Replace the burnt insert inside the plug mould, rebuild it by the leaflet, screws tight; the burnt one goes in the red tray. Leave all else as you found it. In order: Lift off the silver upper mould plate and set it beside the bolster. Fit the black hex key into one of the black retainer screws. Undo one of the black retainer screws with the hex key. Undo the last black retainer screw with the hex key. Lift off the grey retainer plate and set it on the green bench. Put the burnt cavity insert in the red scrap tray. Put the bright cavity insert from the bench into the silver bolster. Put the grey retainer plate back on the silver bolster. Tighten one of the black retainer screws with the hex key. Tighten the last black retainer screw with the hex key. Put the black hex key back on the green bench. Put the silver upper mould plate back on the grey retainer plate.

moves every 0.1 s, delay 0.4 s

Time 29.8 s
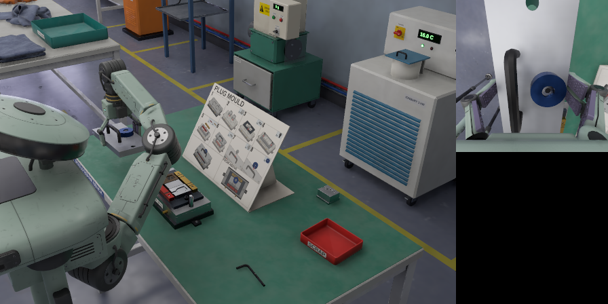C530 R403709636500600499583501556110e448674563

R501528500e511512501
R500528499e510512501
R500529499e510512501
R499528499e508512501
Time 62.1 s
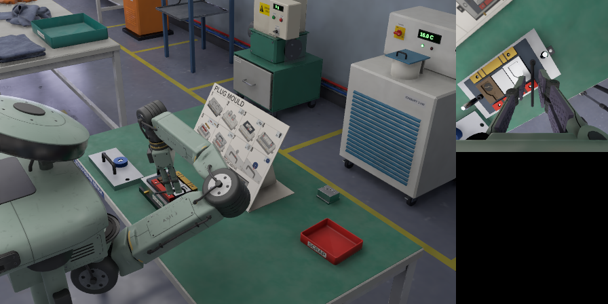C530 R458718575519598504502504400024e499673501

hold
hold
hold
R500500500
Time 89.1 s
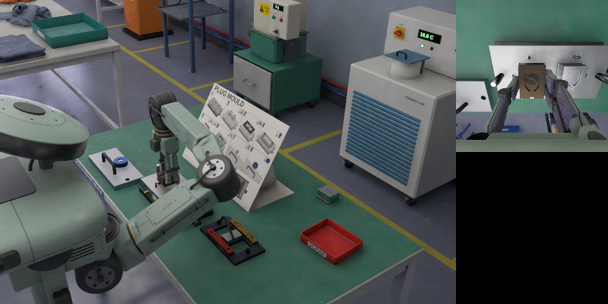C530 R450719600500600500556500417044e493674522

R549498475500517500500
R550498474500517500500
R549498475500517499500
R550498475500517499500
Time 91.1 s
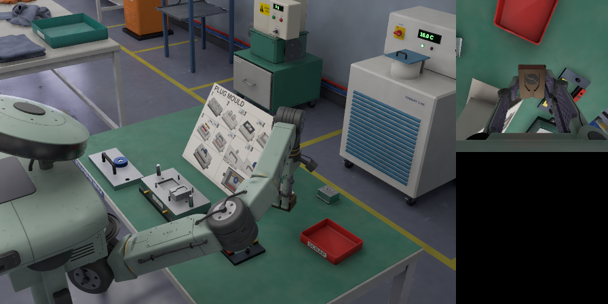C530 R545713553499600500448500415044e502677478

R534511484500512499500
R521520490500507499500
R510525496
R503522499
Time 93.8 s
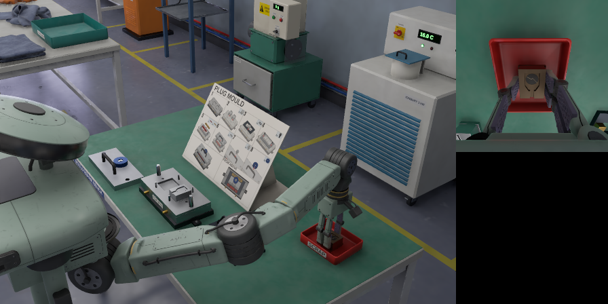C530 R573736541500600500422500438049e507690481

R500499500
R500490500
R500480500
R500474500
R500477500
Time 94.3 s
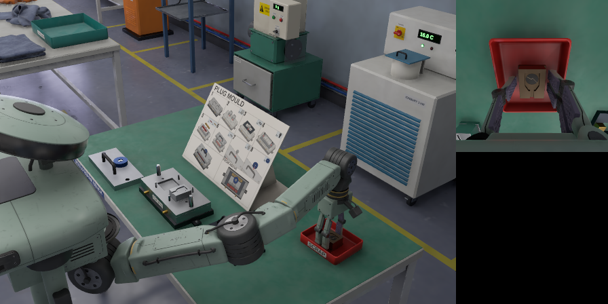C530 R573736541500600499422500438058e507690481

R500485500
hold
hold
R500500500
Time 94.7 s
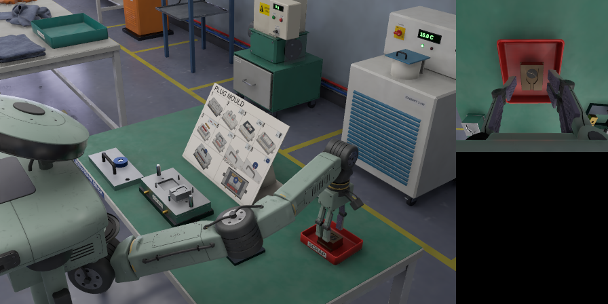C530 R573728541500600499422500438058e506686484

B501500500
B509500500
B524501500
B541501499
B550502499
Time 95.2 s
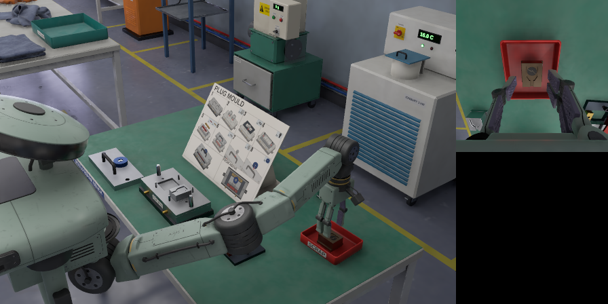C530 R573726541500600499422500438058e506685484

R501501500500500500500 B549502499
B540501499
R499499500 B523500499
hold
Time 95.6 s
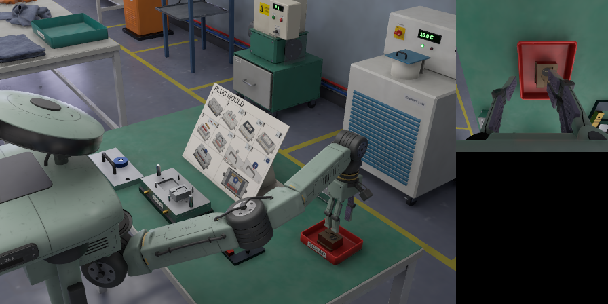C530 R584726549500600500422500438058e517685492

hold
hold
hold
hold
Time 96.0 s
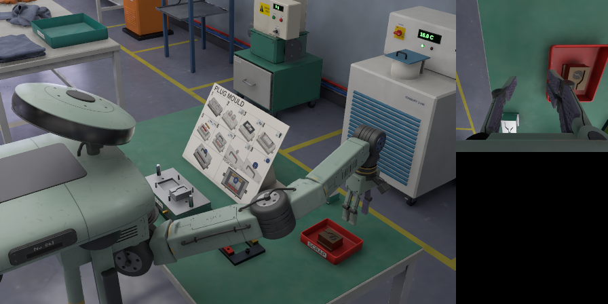C530 R594727555500600499422500438058e526685499

hold
R497501511500500500506
R494502525500501500500
R490502540
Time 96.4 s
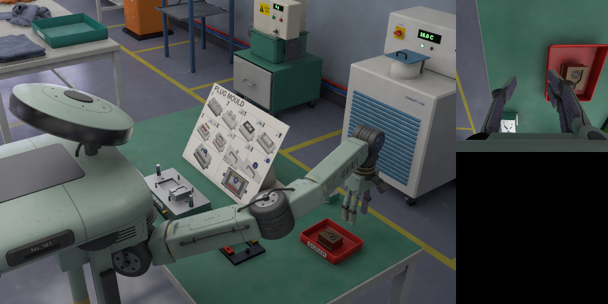C530 R593726554500600500422500438058e526685498

R488502547500502500500
R487503552
R487504552500502500500
R487503553
R487503550500502499500
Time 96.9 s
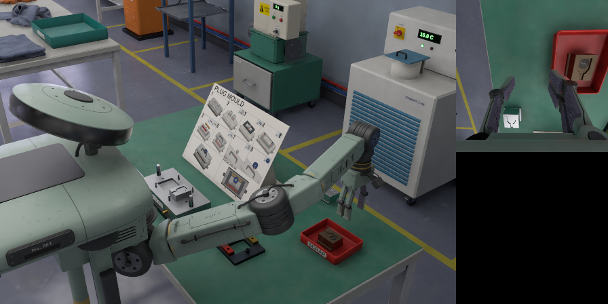C530 R590727566500600500421500439064e526686508

R489502542
R492502530
R496500517
R498500509501500500500
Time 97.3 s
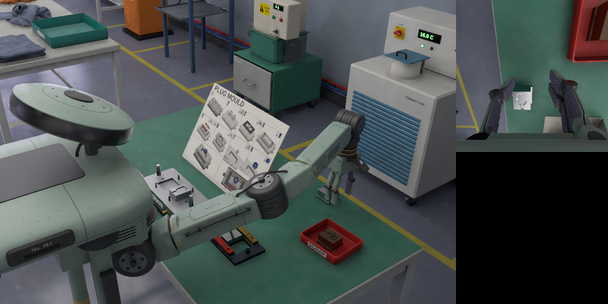C530 R585728587499600500420499441064e522687527

hold
hold
hold
hold
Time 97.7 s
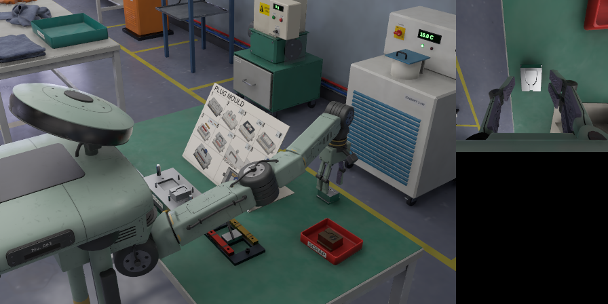C530 R582729598500600499419500442064e519688537

hold
R499509501
R498518502
R499523502
R500521501
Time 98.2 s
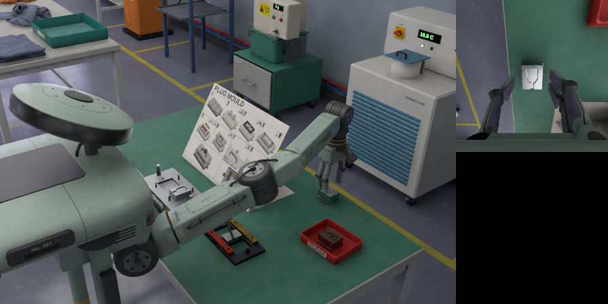C530 R582729598500600500419500442064e519688536

R500513500
hold
hold
R500500500500500500466
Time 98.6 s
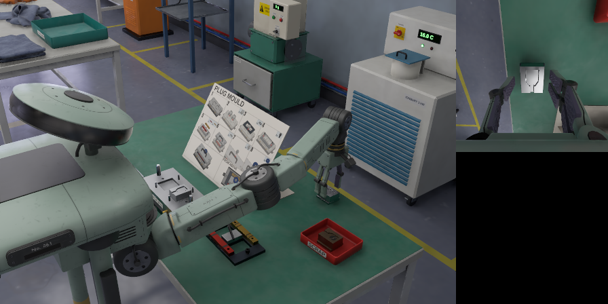C530 R581735599500600500419500442064e521692533

hold
hold
hold
hold
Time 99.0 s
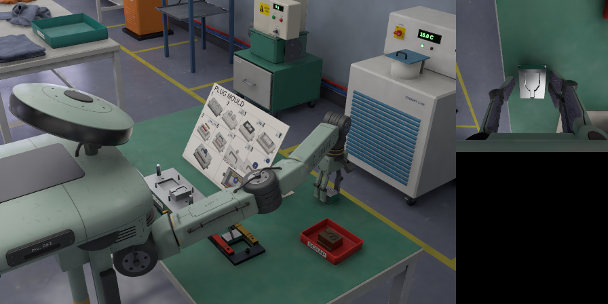C530 R581738599500600500419500442064e522692532

hold
hold
hold
hold
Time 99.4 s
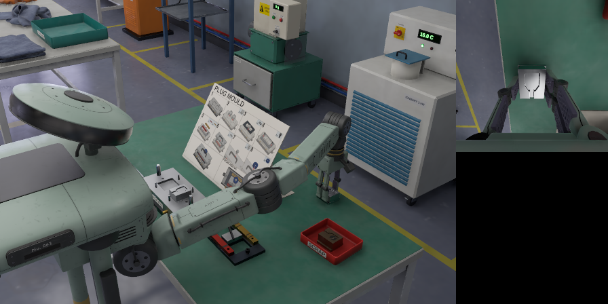C530 R581738599500600500419500442044e522692532

hold
R500493500
R500486500
R500479500
R499479500
R499484500
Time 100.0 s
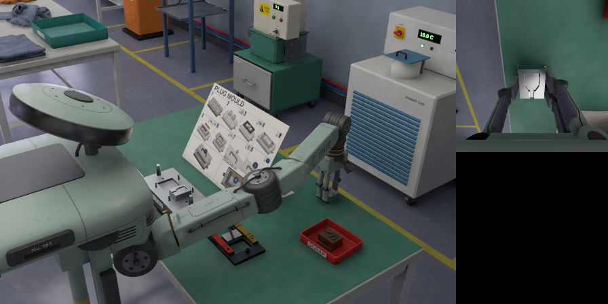C530 R581738599500600500419500442044e522692533

hold
R500496500
hold
hold
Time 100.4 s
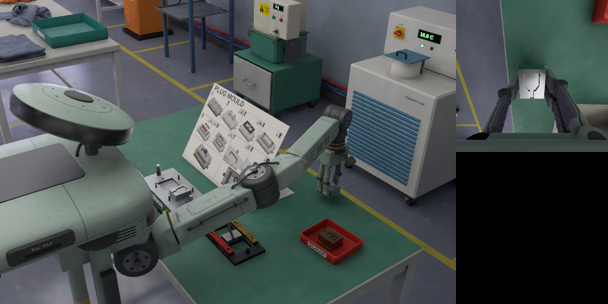C530 R581731599500600500419500442044e520689535

hold
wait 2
R499498499
hold
hold
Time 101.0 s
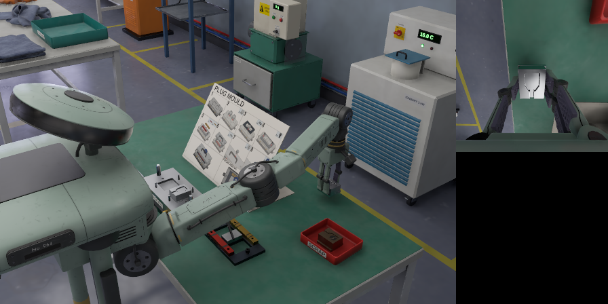C530 R581730599500600500419500442044e520689536

R500497500
hold
B495499500
B483498500
B467496500
